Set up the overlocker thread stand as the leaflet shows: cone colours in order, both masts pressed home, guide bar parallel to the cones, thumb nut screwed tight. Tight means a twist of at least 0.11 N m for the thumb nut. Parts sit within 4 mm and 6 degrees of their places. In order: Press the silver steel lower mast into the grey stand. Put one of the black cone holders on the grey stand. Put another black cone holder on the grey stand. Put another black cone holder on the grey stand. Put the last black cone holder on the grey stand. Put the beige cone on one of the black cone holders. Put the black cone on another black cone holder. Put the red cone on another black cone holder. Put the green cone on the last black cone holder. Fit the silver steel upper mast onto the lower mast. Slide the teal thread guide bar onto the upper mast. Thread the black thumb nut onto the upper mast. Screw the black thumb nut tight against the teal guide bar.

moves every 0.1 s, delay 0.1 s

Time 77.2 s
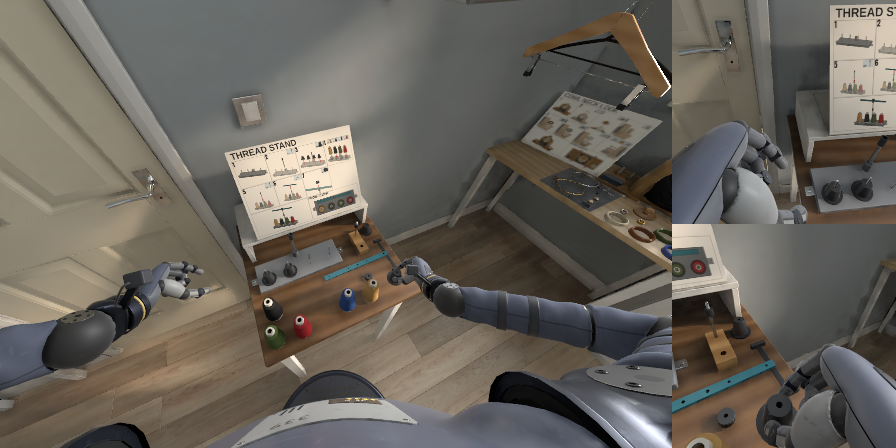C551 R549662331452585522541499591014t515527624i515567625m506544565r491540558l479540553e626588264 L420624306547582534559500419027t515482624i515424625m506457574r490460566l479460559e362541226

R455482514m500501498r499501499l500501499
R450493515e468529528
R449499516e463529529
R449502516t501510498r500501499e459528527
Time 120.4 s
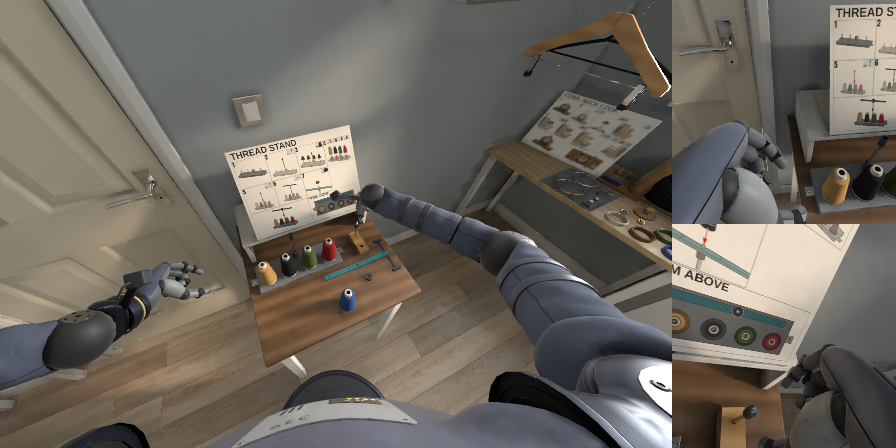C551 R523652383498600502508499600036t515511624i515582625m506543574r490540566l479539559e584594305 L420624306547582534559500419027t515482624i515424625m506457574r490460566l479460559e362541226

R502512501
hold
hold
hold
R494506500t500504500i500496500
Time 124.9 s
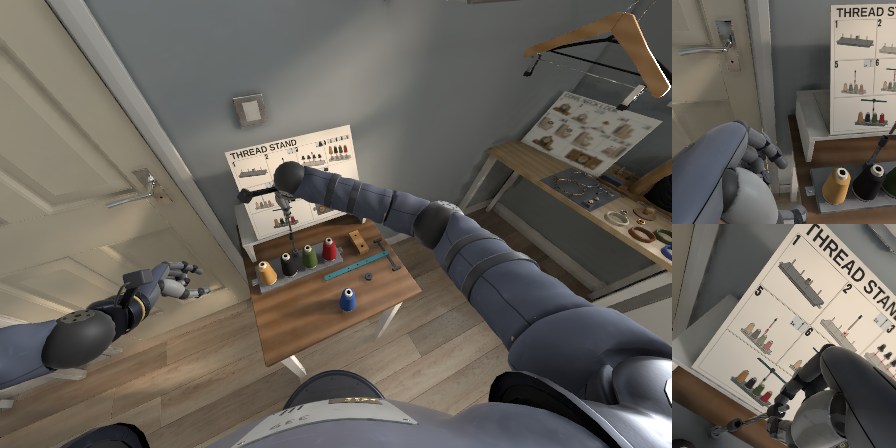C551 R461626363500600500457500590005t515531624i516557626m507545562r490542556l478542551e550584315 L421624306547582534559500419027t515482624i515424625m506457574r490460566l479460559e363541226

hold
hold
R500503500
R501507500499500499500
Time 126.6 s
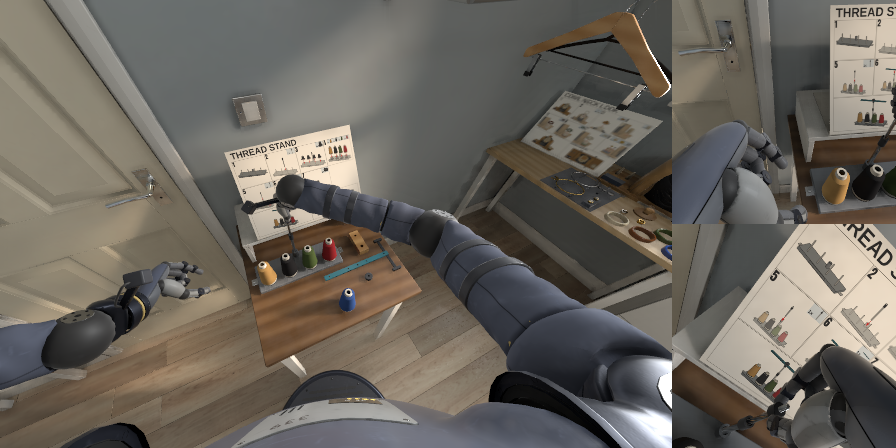C551 R461634363500600500456500590003t515533624i516557626m506545564r490542557l478542552e548588314 L421624306547582534559500419027t515482624i515424625m506457574r490460566l479460559e362541226

R501511499
R502513500
R501513500
hold
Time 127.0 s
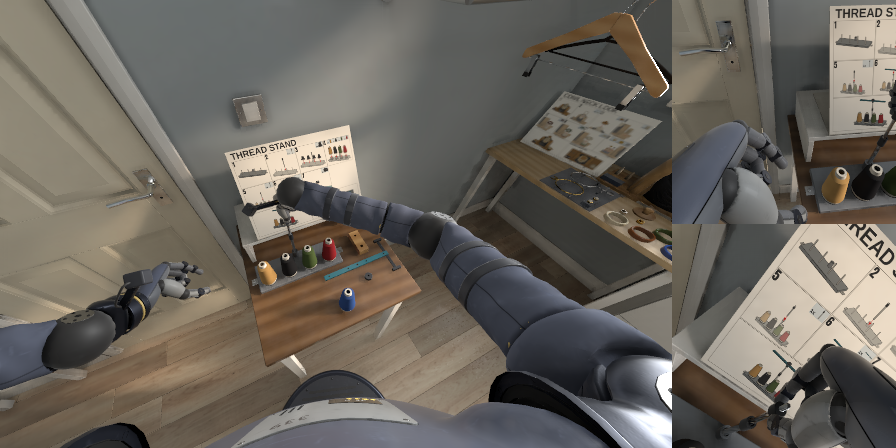C551 R460635364499600501456499590003t515533624i516557626m507545563r490543556l478542551e548589314 L420624306547582534559500419027t515482624i515424625m506457574r490460566l479460559e362541227

hold
R502507500
R502502500
R501500501
R500497500
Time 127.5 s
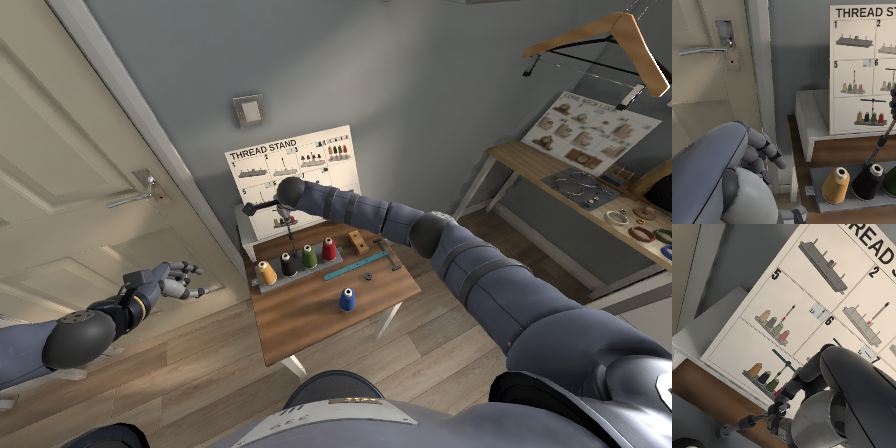C551 R461635363499600500456500590003t515533624i516557626m507545563r490543556l478542551e548589314 L420624306547582534559500419027t515482624i515424625m506457574r490460566l479460559e362541226

hold
R500497500
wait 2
Rt502520493i504479492
R500496500t500501500i500499500
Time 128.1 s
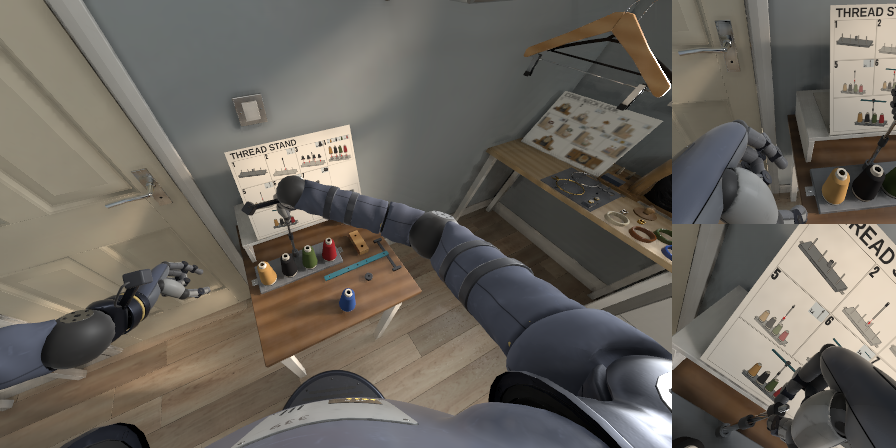C551 R461635363500600499456500590003t515533624i516557626m507545563r490543556l478542551e549589313 L421624306547582534559500419027t515482624i515424625m506457574r490460566l479460559e363540226

R500495500t500499500i500501500
R500493500t500498499i500503499
R502484499500502500500t500498499i499503499e502491504
R507477497500505500500t500494499i499509499m500500502r500499502l500499501e505488506
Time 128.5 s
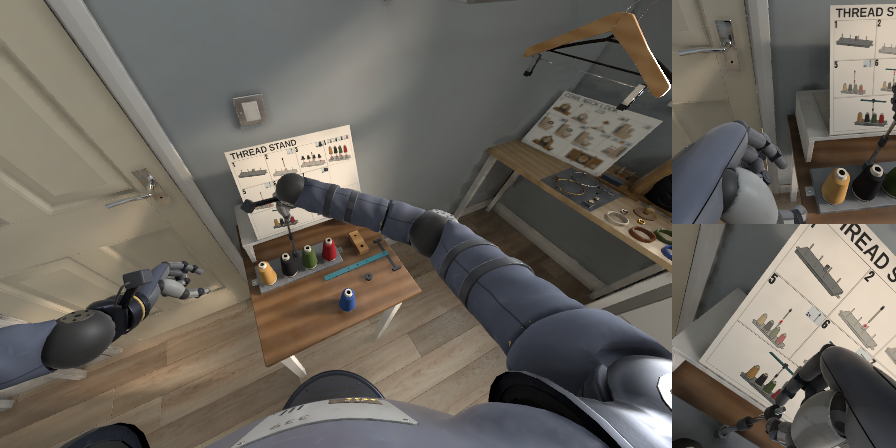C551 R461632363500600500456500590007t515530624i516559625m507545563r490543556l478542551e549588314 L421624306547582534559500419027t515482624i515424625m506457574r490460566l479460559e362541226

R522483493500510500500t500487500i499516500m500498506r500500504l501498503
R538496488500514499500t501482500i500521500m500499504r500499504l501498505
R546512486499514499500t500487500i500515500m500499507r500497504l501499503
R546523486499512500500t500493500m499500506r500498504l500500502
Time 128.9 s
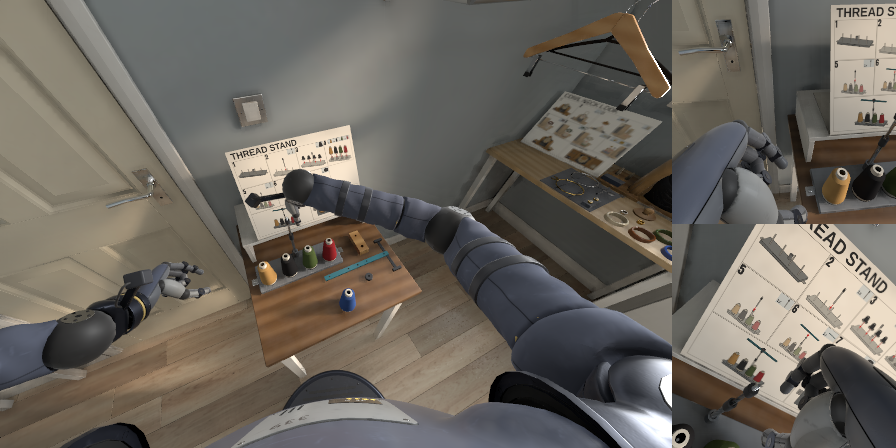C551 R472627360500600500471500596031t515515624i515578625m507544568r490542560l479539555e556587315 L421624306547582534559499419027t515482624i515424625m506457574r490460566l479460559e363541226

R545529486500510500500r500499505l500500502
R544530486500510499500e537514486
R543530486499510499500m500500501l500500502
R543529486499510500500r500500501
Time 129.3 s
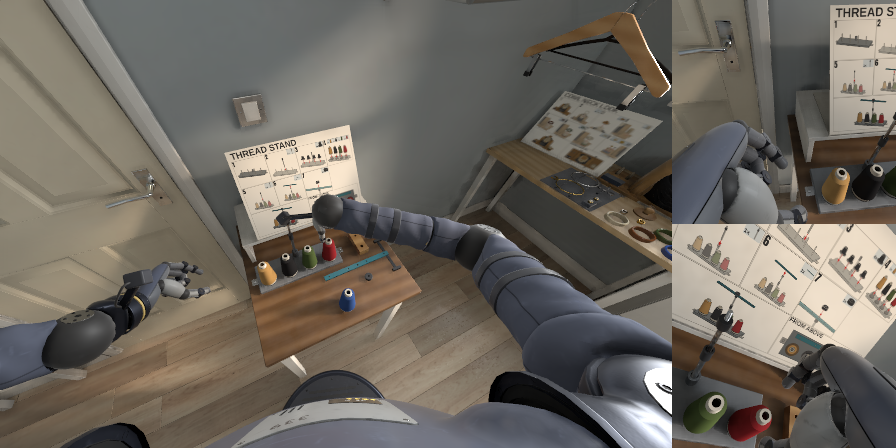C551 R491639354500600500486500599037t515511624i515582625m506544573r490540565l478539557e571594309 L420624306547582534559500419027t515482624i515424625m506457574r490460566l479460559e362541226

R544529486500510500500l501500502
R544529486500510500500
R544529486500509499500e531506479
R543529487500509499500e530504479
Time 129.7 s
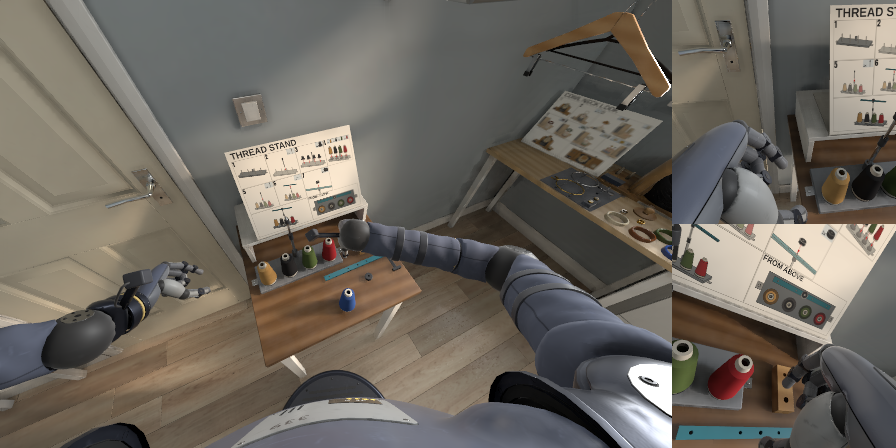C551 R509651348499600500501500600037t515511624i515582625m506544574r490540566l479539559e586599301 L420624306547582534559500419027t515482624i515424625m506457574r490460566l479460559e362541226

R543529487500510500500e528504478
R542530486500511500500
R539532488500511500500
R533534490500509500500
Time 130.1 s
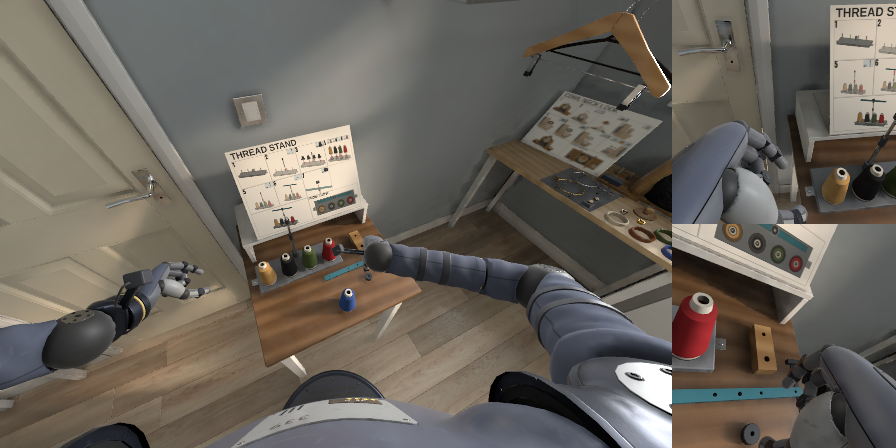C551 R527664342500600500516500599037t515511624i515582625m506544574r490540566l479539559e598601291 L420624306547582534559500419027t515482624i515424625m506457574r490460566l479460559e362541226

R521531494500506500500
R509524497500503499500
R501513499
hold
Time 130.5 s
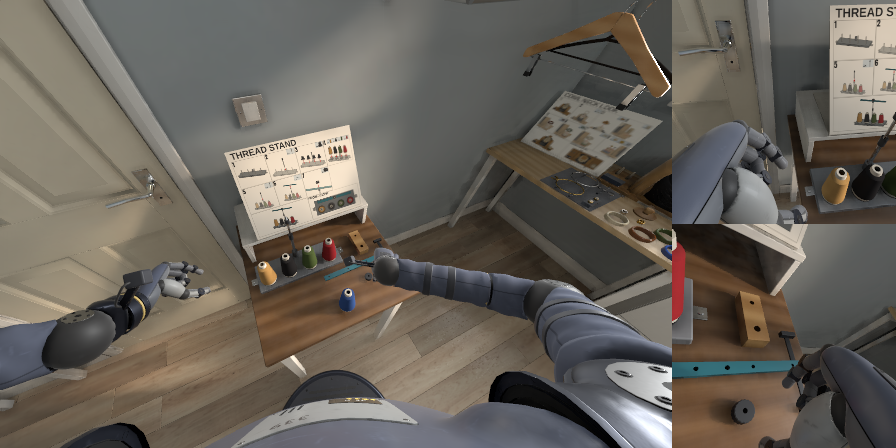C551 R535676340500600500523500597037t515511624i515582625m506544574r490540566l479539559e601604285 L420624306547582534559500419027t515482624i515424625m506457574r490460566l479460559e362541226

hold
R500500500
R499501500t500504500i500496500
R494507501500501501500t500505500i500495500
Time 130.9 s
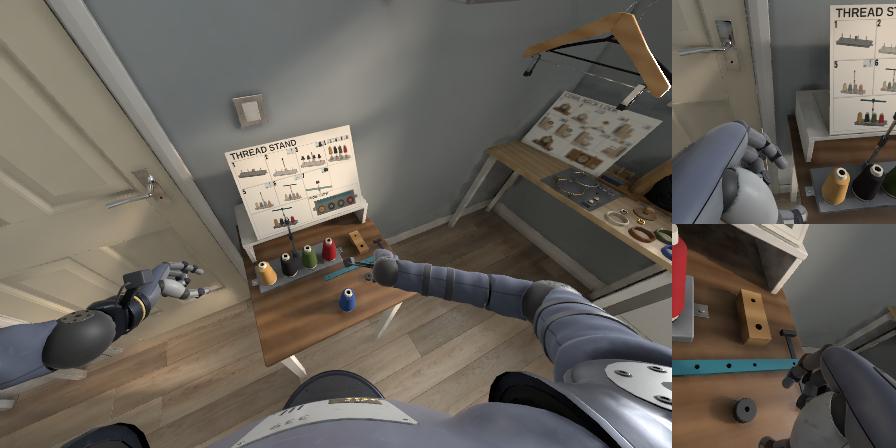C551 R535676340500600500523500597037t515511624i515582625m506544574r490540566l479539559e601605285 L420624306547582534559500419027t515482624i515424625m506457574r490460566l479460559e362541226

R489513502i500495500e488506505
R488518502t500504500i500495500
R492519503t500503500i500495500 L500500500
R496520500t500503500i500495500
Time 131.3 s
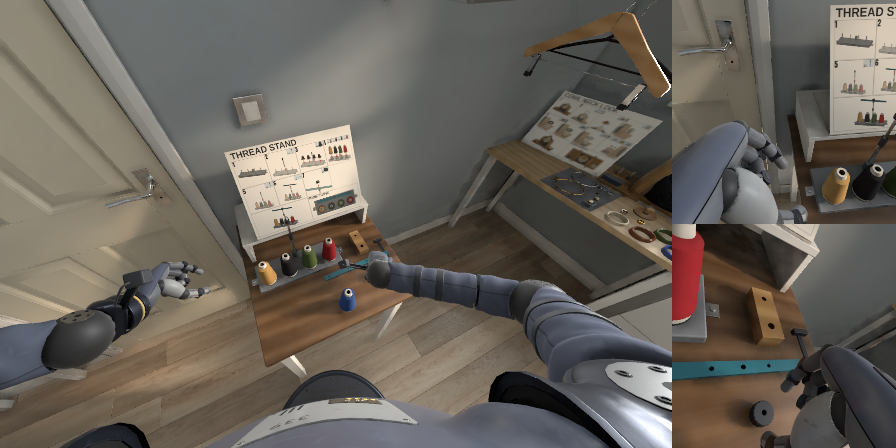C551 R531682341500600500524500597028t515517624i515576625m506544574r490540566l479539559e597607286 L421624306547582534559500419027t515482624i515424625m506457574r490460566l479460559e363541226

R499517500500500500500t500503500i500496500
R501510500t500504500i500496500
R500503500i500496500
Rt500503500i500496500
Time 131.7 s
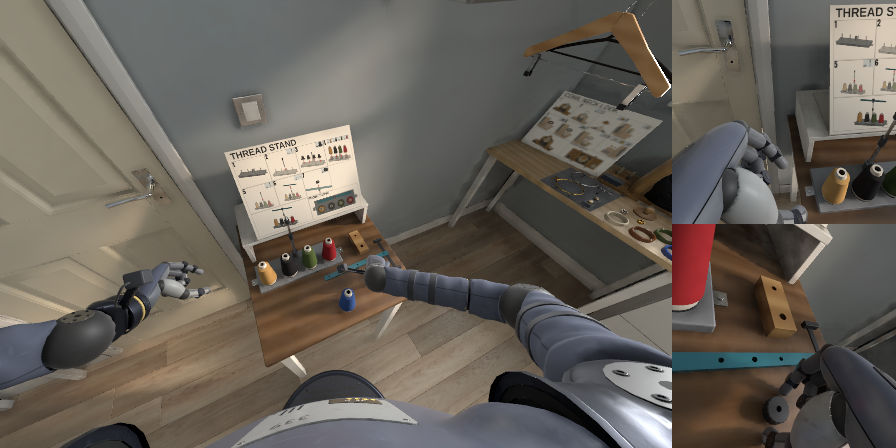C551 R530688341500600500524500597022t515521624i515571625m506544574r490540566l479539559e594610285 L421624306547582534559500419027t515482624i515424625m506457574r490460566l479460559e362541226

Rt500503500i500496500
Rt500503500i500496500
Rt500504500i500495500
Ri500495500
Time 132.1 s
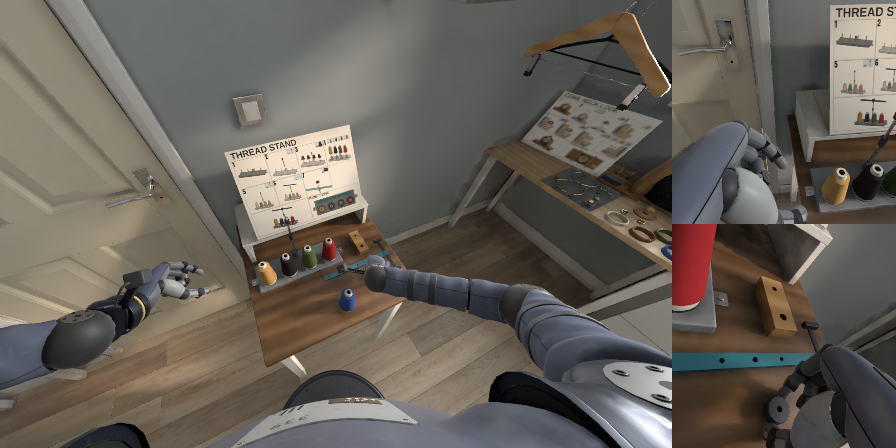C551 R530688341500600500524500597016t515524624i515566625m506544574r490540566l479539559e594610285 L421624306547582534559500419027t515482624i515424625m506457574r490460566l479460559e362541226

Rt500504500i500495500
Rt500502500i500497499
Rt501506499i501494498m500500498r500500498l500500499
Rt501510497i502490496m500500497r500500497l500500497
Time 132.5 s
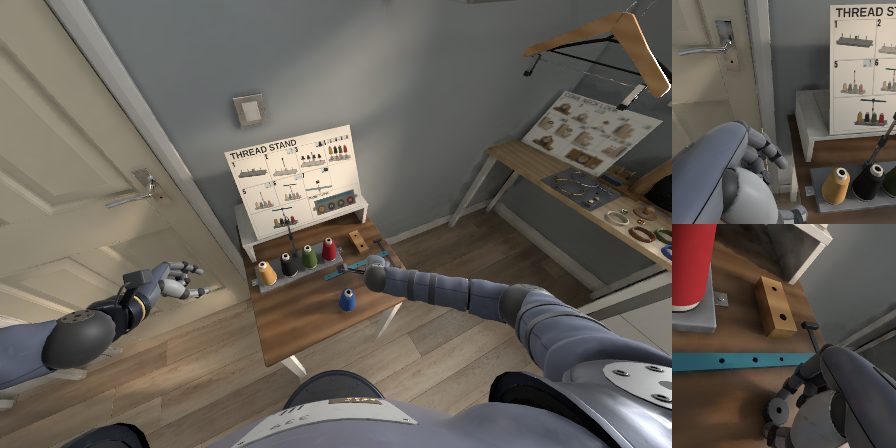C551 R530688341500600500524500597014t515525624i515564626m506544574r490540566l479539559e594610285 L421624306547582534559500419027t515482624i515424625m506457574r490460566l479460559e362541226

Rt501511497m500500497
Rt500512497i501489497m500500497r500500497l501501497
R503496498m500500497r500500497l501501498
R506494497t501511498m500500497l501501498
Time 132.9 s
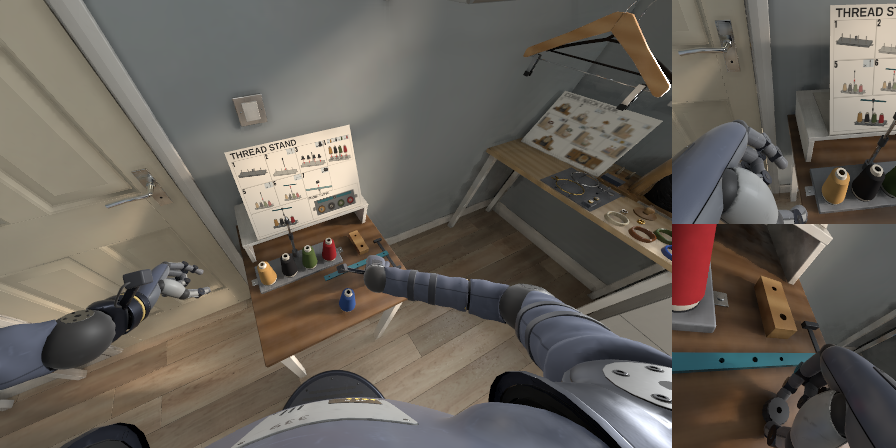C551 R530687341500600500524500597013t515526624i516563625m506544570r490540562l479540556e594610285 L421624306547582534559500419027t515482624i515424625m506457574r490460566l479460559e362541226

R506498498m500500497r500500497l500500498
R505505498
R503505499m500500497r500501497l500500498
hold
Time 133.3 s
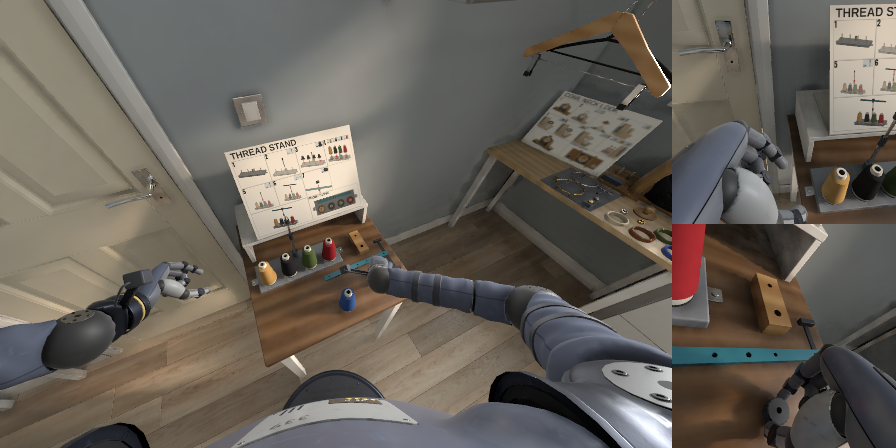C551 R533688340500600500524500597013t515526624i515563625m506544567r490540559l479540553e596609284 L421624306547582534559500419027t515482624i515424625m506457574r490460566l479460559e362541226

Rm500500497r500501498l500501498
hold
R500500500i502490497
Rt500506499i500497500m500501500r500501499
Rt500492502i500511502m500500502r500500501
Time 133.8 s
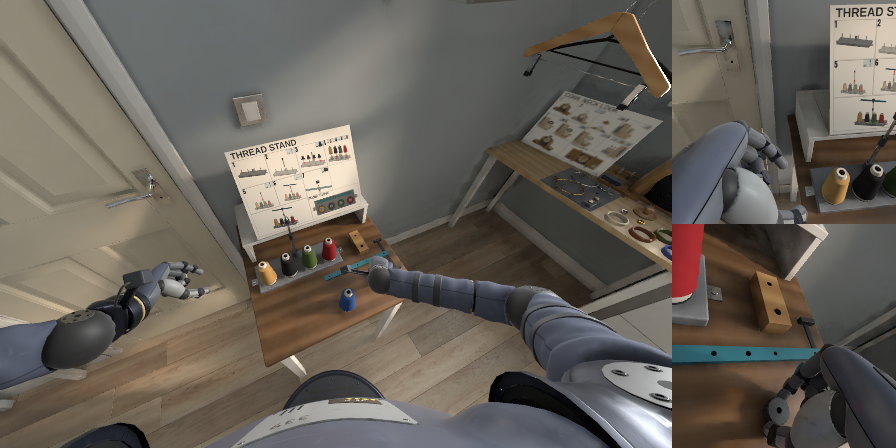C551 R533688340500600500524500597013t515526624i515563625m506544563r490541557l478541551e596609284 L421624306547582534559500419027t515482624i515424625m506457574r490460566l479460559e362541226

Rt500475502i499529502m500499507r500499502l500499501
Rt499468500i498533500m500499505r500499506l500499503
Rt500470497i500529498m500499507l501498506
Ri501516496m500500506
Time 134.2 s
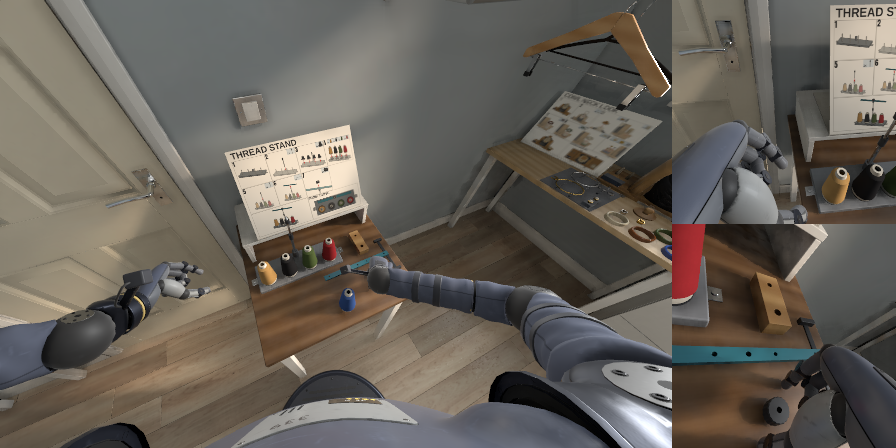C551 R533687340500600500524500597037t515511627i515582628m506543568r491541558l478541552e596609284 L421624306547582534559500419027t515482624i515424625m506457574r490460566l479460559e362541226

Rr500500502l500500502
Rm500501502r500500502l500500502
hold
R500498500t500503501i500491501r500500503l500500503
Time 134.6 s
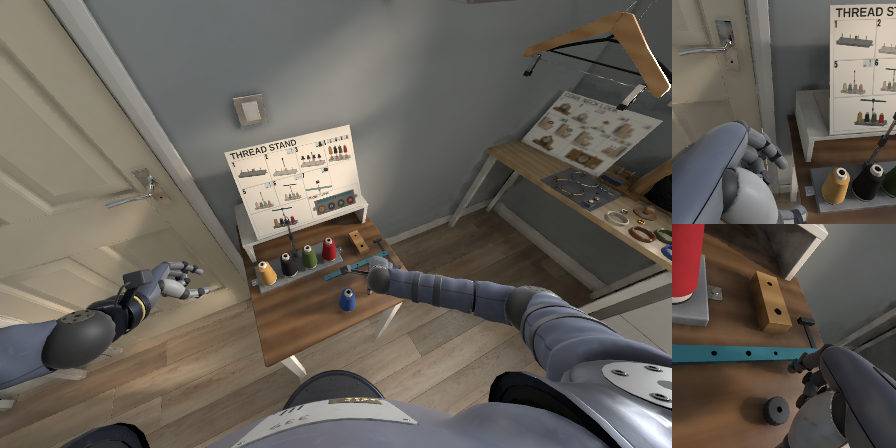C551 R533688340500600500524500597071t515488623i515605624m506543574r491540564l479539558e596609284 L421624306547582534559500419027t515482624i515424625m506457574r490460566l479460559e362541226

R500489500t500512501i500484499
R500479501500499500500t500513501i500485496
R499476502500496500500t500511500i500486487e509488506
R498479503500492500500t500508495i501488484e509486507
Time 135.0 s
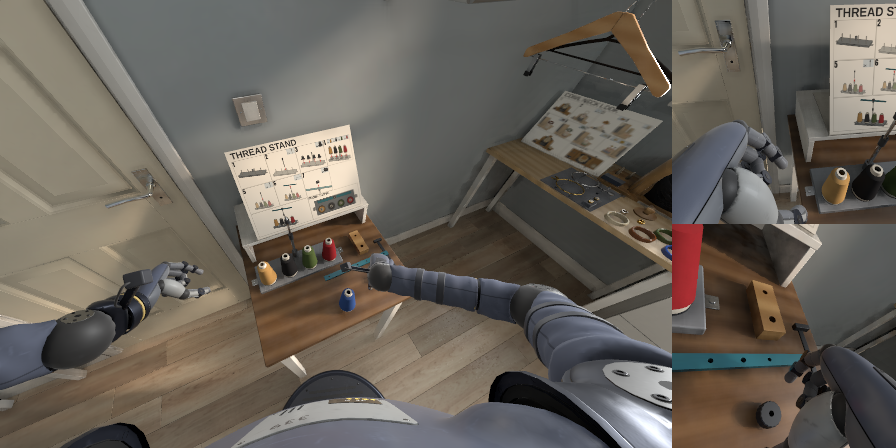C551 R533682340500600500523500597051t515500625i515588622m506544574r491540566l478539560e597608284 L421624306547582534559500419027t515482624i515424625m506457574r490460566l479460559e362541226

R494486506500487500500t500510489i501489488
R492493508499483500500t501512483i502490495
R490496511500482500500t501511486i501492499
R490497511500482500500t501511492
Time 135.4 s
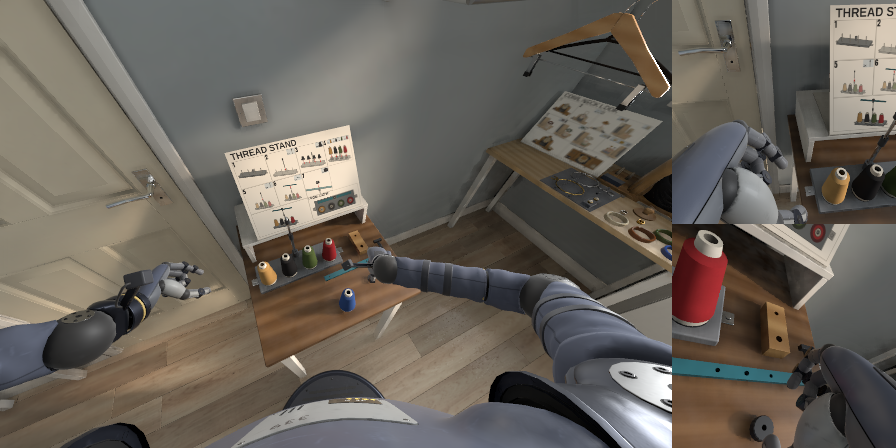C551 R530677343500600500503500600030t516514611i517573608m506544574r491540566l478539560e600603287 L421624306547582534559500419027t515482624i515424625m506457574r490460566l479460559e362541226

R489498511500482500500t500506499i500499500
R489499513500482500500t500502499i501496499m500500499r500500499l501500499
R488500512500482501500i500499500m499500500r499500500l501500500
R489500511500483501500t501502499m499500500
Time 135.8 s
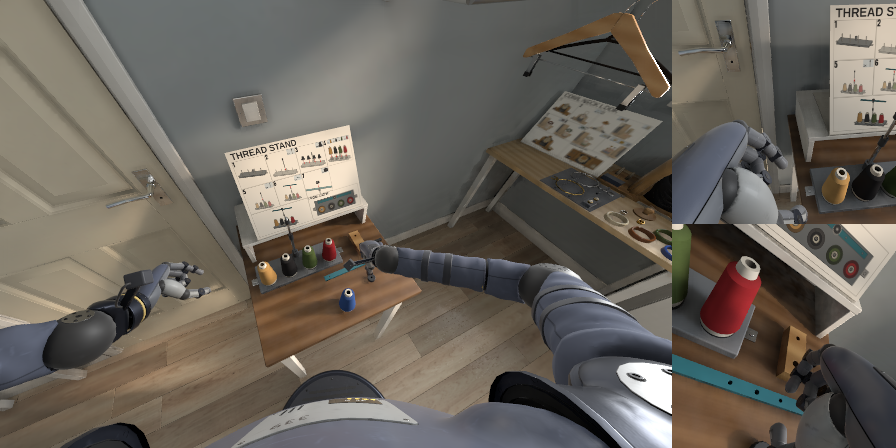C551 R525676348500600500476500597020t516521607i518568607m506544574r490540566l479539560e600600291 L421624306547582534559500419027t515482624i515424625m506457574r490460566l479460559e362541226

R490501511500486500500t500503500m500500501e495490513
R490502511500489500500t500501500m501500500
R493509507500494500500t500502499i500498499m501500499r500500499l500500499
R498516502t500502500i500501500m500500499r501500500l500499500
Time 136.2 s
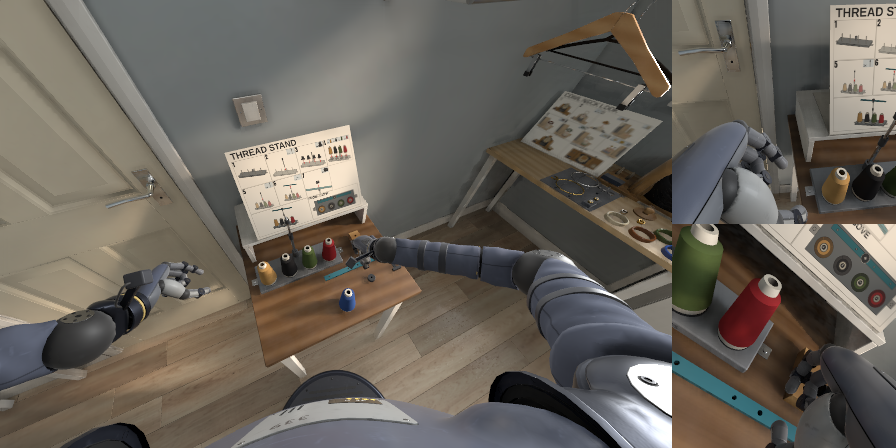C551 R521677353500600500458500591018t517523606i517568608m506544574r490540566l479539560e597596296 L421624306547582534559500419027t515482624i515424625m506457574r490460566l479460559e362541226

R500513499i500501500m499500500
Rm500500501
hold
Rr499500500l500501500
R501502500
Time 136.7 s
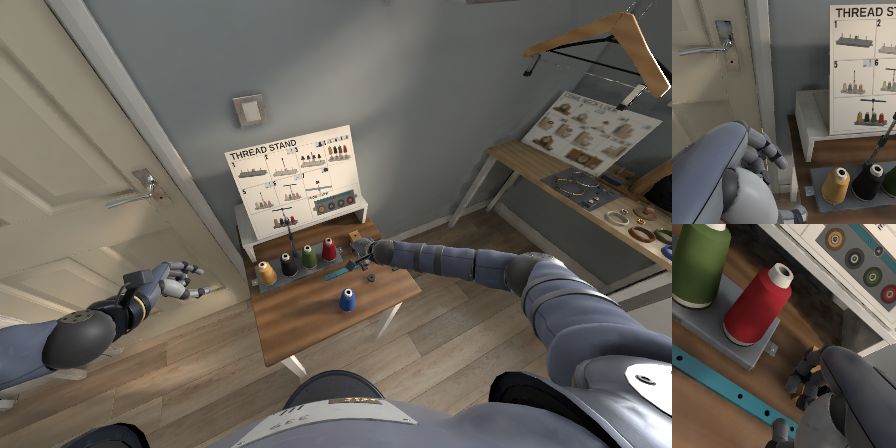C551 R520681353500600500458500591016t517525606i517569607m506543574r491540566l479538560e595598296 L421624306547582534559500419027t515482624i515424625m506457574r490460566l479460559e362541226

R501509501
R500517501
R500521500
R500521500
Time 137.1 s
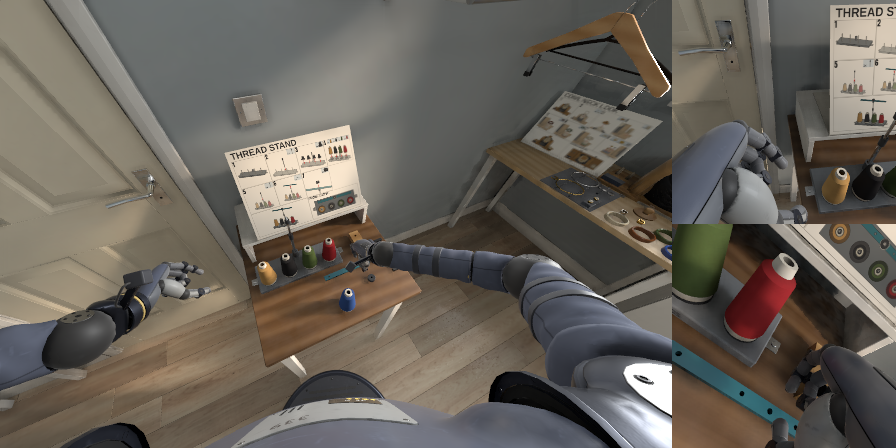C551 R521685353500600500458500591016t517525606i517569607m506544574r490540566l479539560e594600295 L421624306547582534559500419027t515482624i515424625m506457574r490460566l479460559e362541226

R500516500
R500511500
hold
R500501500
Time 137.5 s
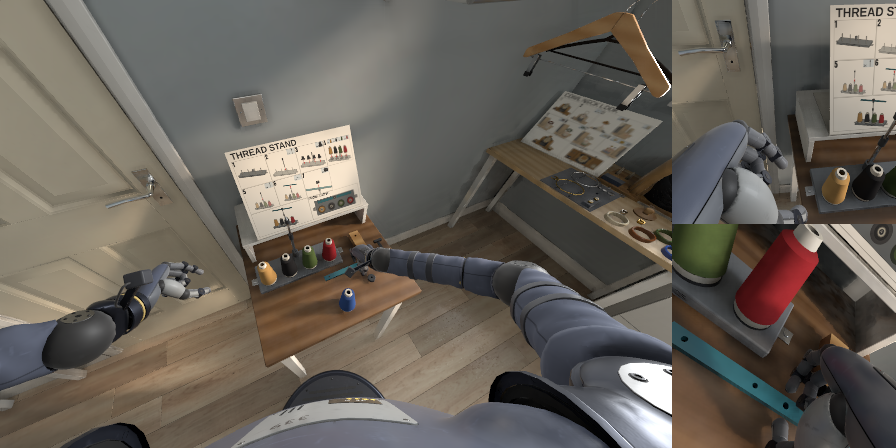C551 R521692353500600500458500591016t517525606i517569607m506544574r490540566l479539560e591603294 L421624306547582534559500419027t515482624i515424625m506457574r490460566l479460559e362541226

hold
hold
Rt501505500i501495500
hold
hold
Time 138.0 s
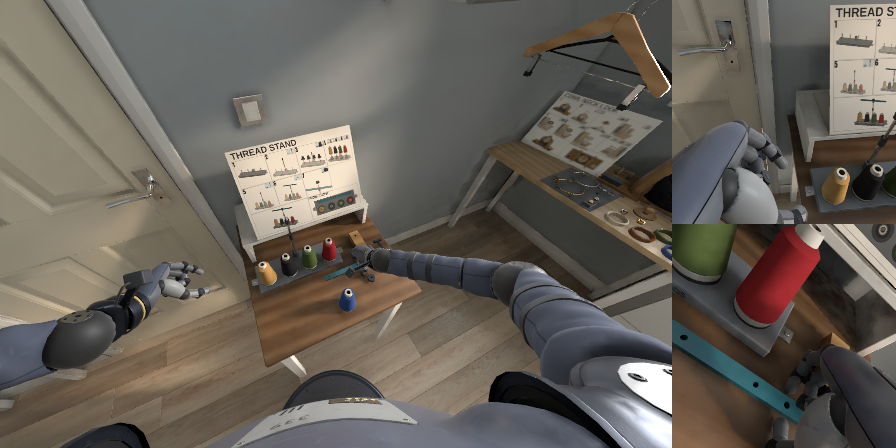C551 R521692353500600500458500591013t517527606i518567607m506544574r490540566l479539560e591604294 L421624306547582534559500419027t515482624i515424625m506457574r490460566l479460559e362541226

Rt500502500i500495500
hold
Rt500501500i500495500
Rt500501500i500500501
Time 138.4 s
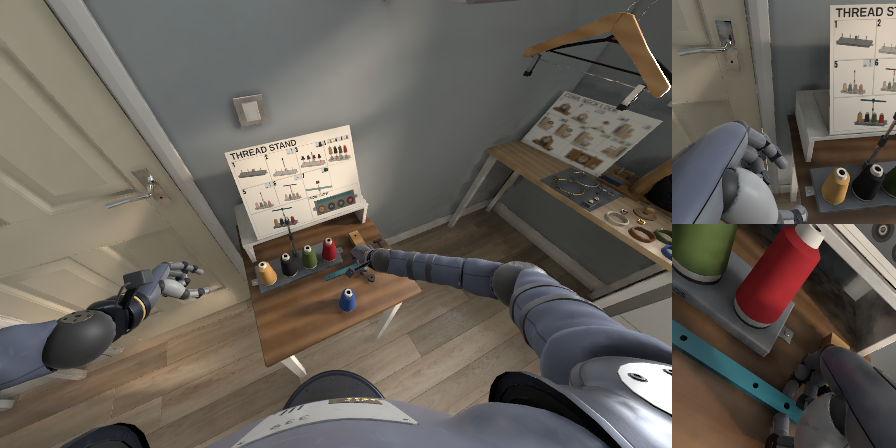C551 R521692353500600500458500591007t517530607i518561608m506544574r490540566l479539560e591604294 L421624306547582534559500419027t515482624i515424625m506457574r490460566l479460559e362541226

Rt500501499i500498499m500500499r500500499l500500499
Rt500504497i501496497m500500497r500500497l500500497
Rt501506497i502493496l501500497
Ri501494497m500500497r500500497
Rt500507498i501492497m500500497r500500497l501501498
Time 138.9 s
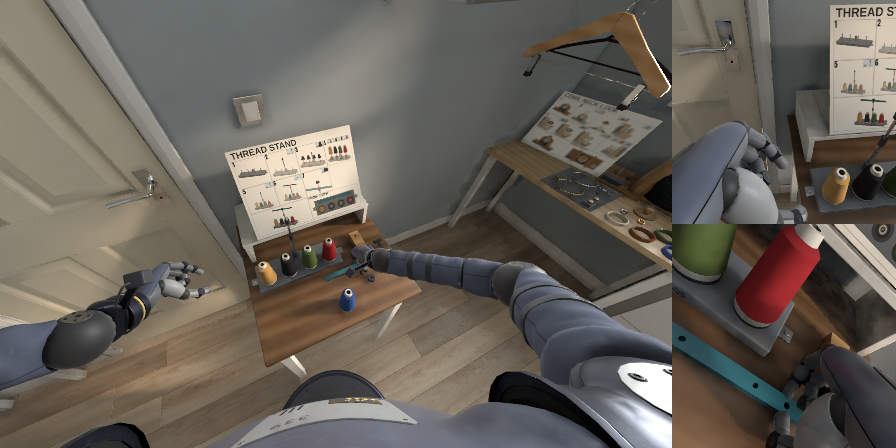C551 R521692353500600500458500591006t518532606i519561607m507544572r490540563l479539557e591604294 L421624306547582534559500419027t515482624i515424625m506457574r490460566l479460559e362541226

Rm500500497l501501498
Rt500507497m500500497r500500497l500500498
Ri502492496m500500497r500501497l500500498
R500497500
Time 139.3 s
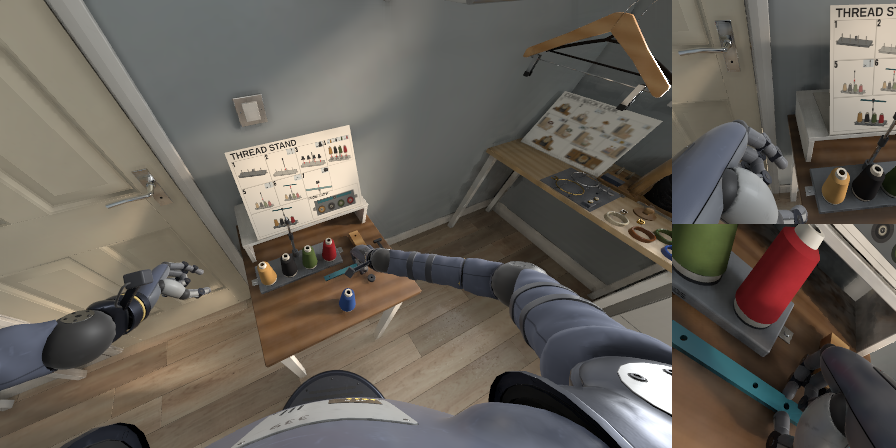C551 R521692353500600500458500591005t518532606i518561608m507544568r490540560l479540555e591604294 L421624306547582534559500419027t515482624i515424625m506457574r490460566l479460559e362541226

R500491500m500500497r500501497l500501498
R499483500
R497478498e508489505
R491471495i501491496m500501498r500501499l500501498e507487506
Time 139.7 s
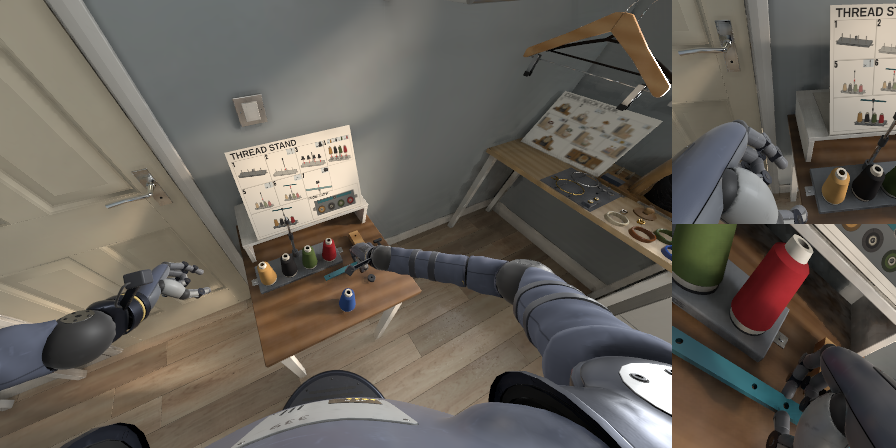C551 R520687353500600500458500591005t518532606i519561608m507544565r490541557l478541552e592602294 L421624306547582534559500419027t515482624i515424625m506457574r490460566l479460559e362541226

R482463491500499500500e505488507
R476457489e502489508
R472456487r500501499e498490510
R470456488e492490512
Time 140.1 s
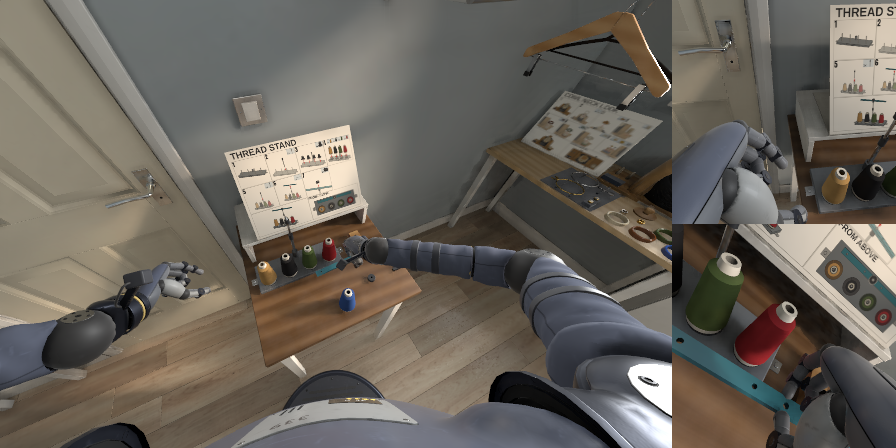C551 R513671349500600500457500590006t518532606i519561608m507545563r490542556l478542551e594597297 L421624306547582534559500419027t515482624i515424625m506457574r490460566l479460559e362541226

R469457490500499500500e487491514
R468458495e482491516
R466459499e477490519
R464460504e473488520
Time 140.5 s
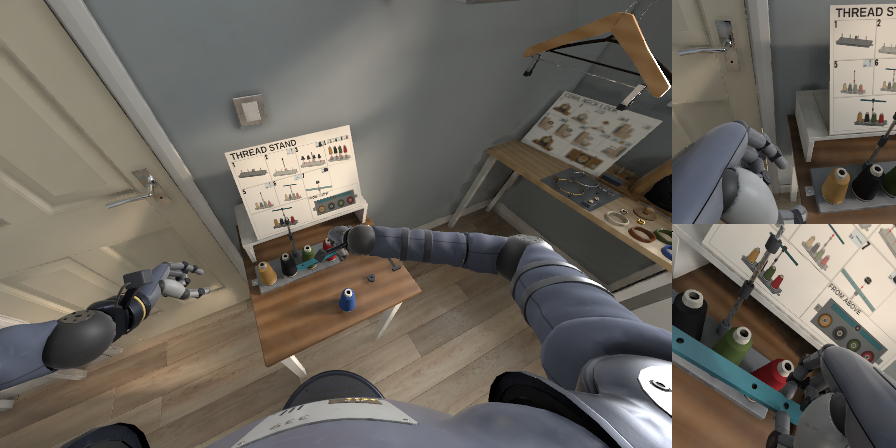C551 R499653346500600501457499590006t518532606i519561608m507545563r490543556l478542551e590593303 L421624306547582534559500419027t515482624i515424625m506457574r490460566l479460559e362541226

R463461508500499500500
R464463513
R464464517499499500500
R463465519
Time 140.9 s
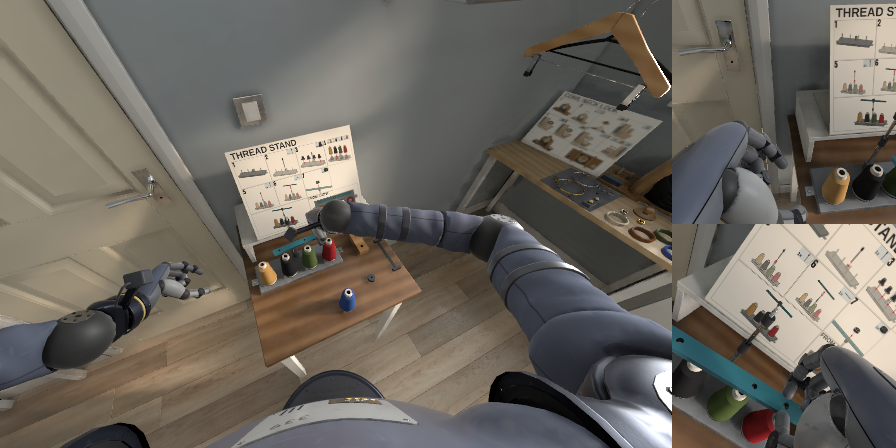C551 R484637350500600500456500590006t518532606i519561608m507545563r490543556l478542551e577588311 L421624306547582534559500419027t515482624i515424625m506457574r490460566l479460559e362541226

R463466520
R463474520501499500500e462483511
R462487521e460486507
R469503517
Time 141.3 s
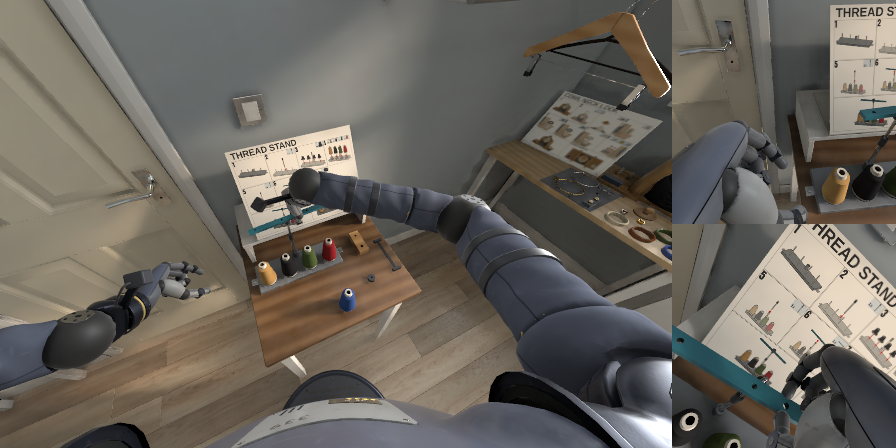C551 R468625358500600500454500589006t518532606i519561608m507545563r490543556l478542551e560581317 L421624306547582534559500419027t515482624i515424625m506457574r490460566l479460559e362541226

R483516509500499501500
R496519503
R501511501
Rt501506497i501491495
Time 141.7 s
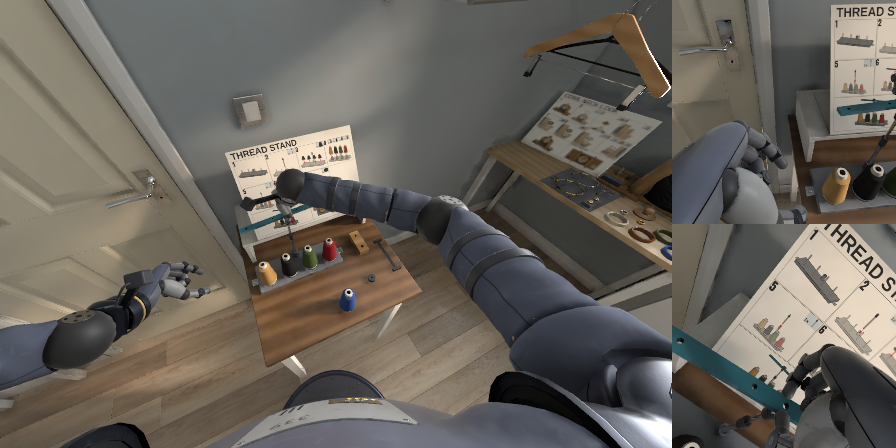C551 R461630362500600499453500588006t518532606i519561608m507545563r490543556l478542551e551582317 L421624306547582534559499419027t515482624i515424625m506457574r490460566l479460559e363541226

hold
R500500499
R500501500501501501500
R501503501503502502500
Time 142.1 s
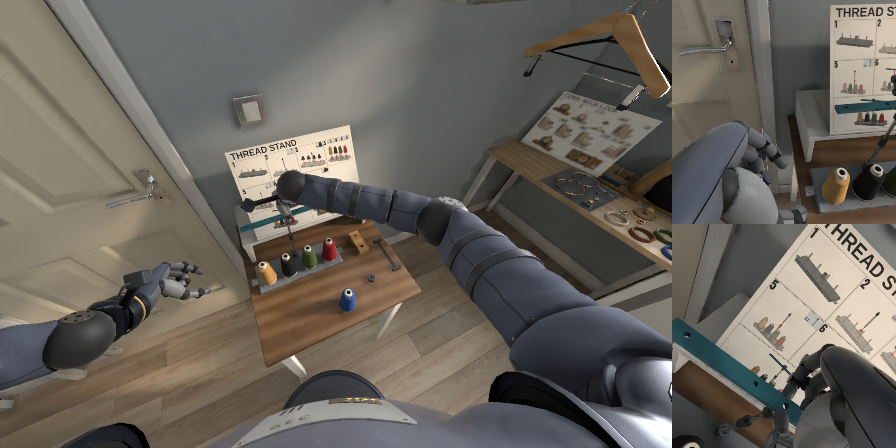C551 R461631362499600500454500589006t518532607i518560608m507545563r490543556l478542551e551582316 L421624306547582534559500419027t515482624i515424625m506457574r490460566l479460559e363541226

R501504501503501502500
R501504501502501502500
R500504501
R500505500
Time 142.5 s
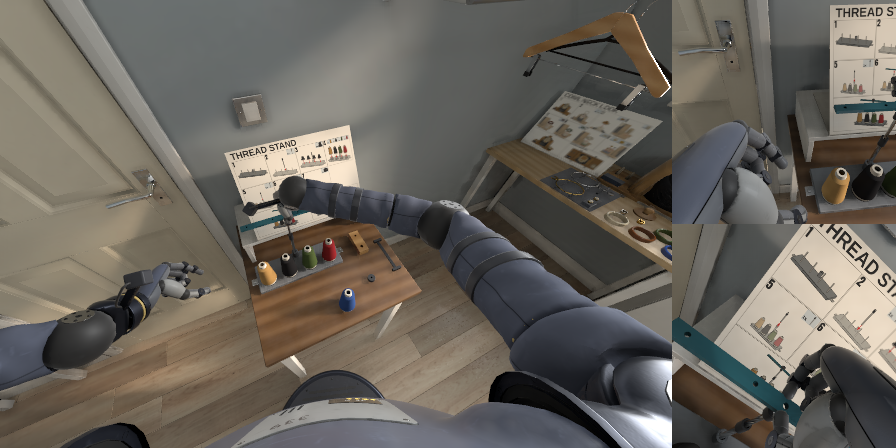C551 R461632362497600504456495589006t518532607i518560608m507545563r490543556l478542551e552584316 L421624306547582534559500419027t515482624i515424625m506457574r490460566l479460559e362541226

R500504500
hold
hold
hold
R500502500500497500500
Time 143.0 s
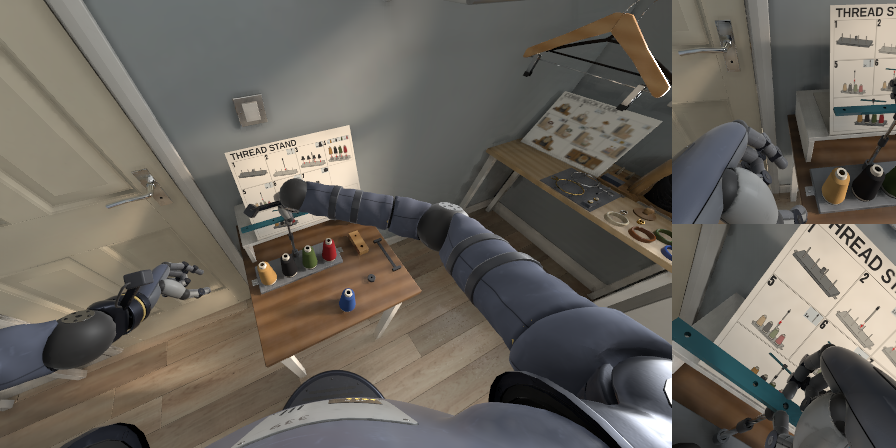C551 R461634363497600503456495589006t518532607i518560608m507545563r490543556l478542551e552585315 L421624306547582534559500419027t515482624i515424625m506457574r490460566l479460559e362541226

R500505500500495500500
R501507500499494500500
R501506500499494500500
hold
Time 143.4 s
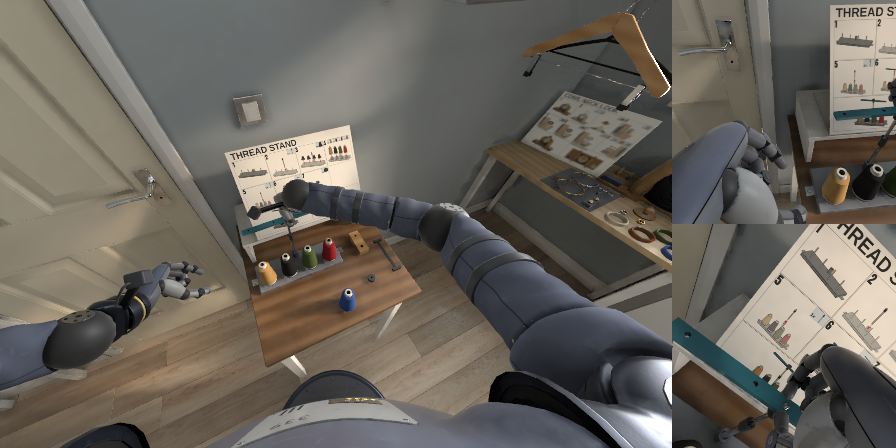C551 R461635363496600503450496587006t518532607i518560608m507545563r490543556l478542551e553585315 L421624306547582534559500419027t515482624i515424625m506457574r490460566l479460559e362541226

hold
hold
Rt500503499i501495498 L510504503500501501500t500507500i500493500
R500499500t500500499i500499500 L521508507500504502500
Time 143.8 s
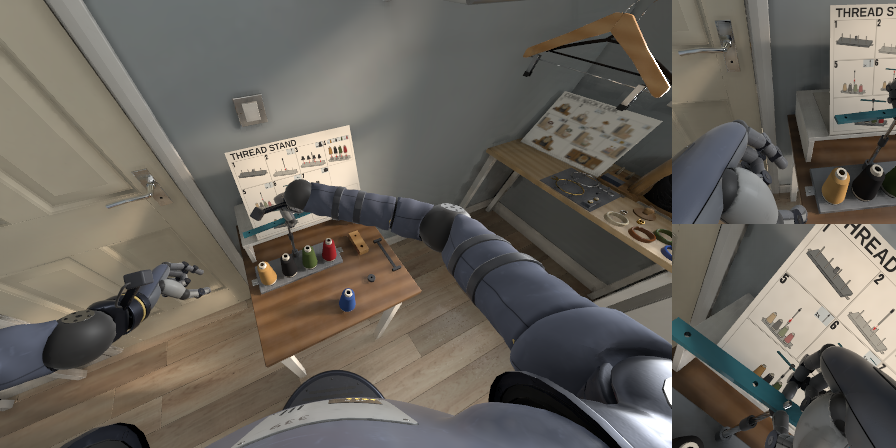C551 R461636363496600502448496585006t518532607i518560608m507545563r490543556l478542551e553585315 L421624306547582534559500419027t515482624i515424625m506457574r490460566l479460559e362541226

R500498500t500498500i500502500 L527512510500508504500
R501495500t500497501i500503500 L531513512500513507500
R508489500500502501500t500495501i500504499 L540515514501516508500
R518483502500504503500t499493500i499508500m500499503r500499502l500499501 L547517517501517508500
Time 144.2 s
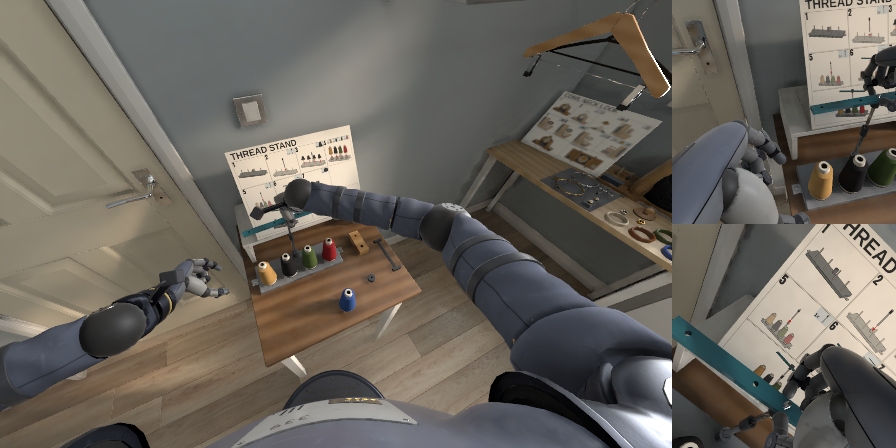C551 R462635363496600502448496585009t518530607i518562608m507545563r490543556l478542551e554585315 L431629309545584528550502413037t515489624i515418625m506457574r490460566l479460559e365572219

R530485504499509506500t499494500i499508499m500500506r500497503l501497503e532498500 L550519518501517508500
R539491505499513509500t499497499m500500506r500498506l500499504e540502496 L550519517501517509500
R547495505499515510500m500500506r500499504l501499503 L549518516501517509500
R553496504498515510500m500499505r500500503l501500506 L549518516501517508500e530531538
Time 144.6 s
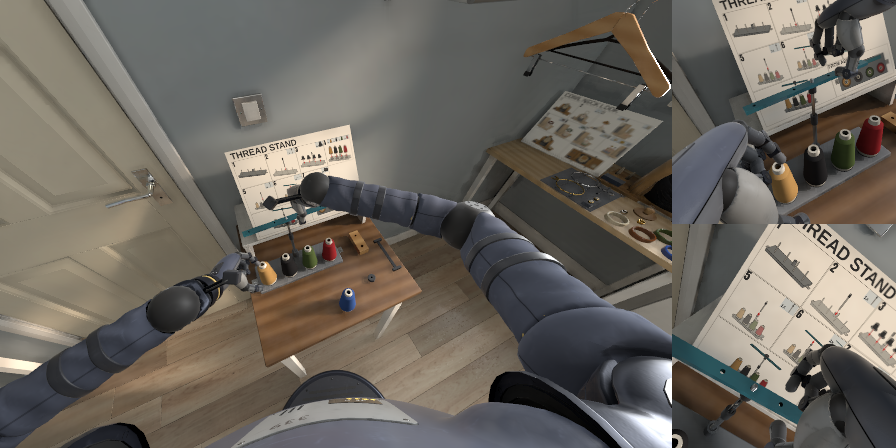C551 R470630364490600503456493590019t518523607i517570608m507544567r490540558l478540553e566584315 L448636315542589520529507405037t515489624i515418625m506457574r490460566l479460559e377599229

R556497504498514510500m500499504r500500502 L549519516501516508500
R556497505499514510500r500500502 L548519517501516508500
R556497506498514509500r500500502 L548518517501516508500
R556497506498514509500r500500502e543498477 L548518517501516508500
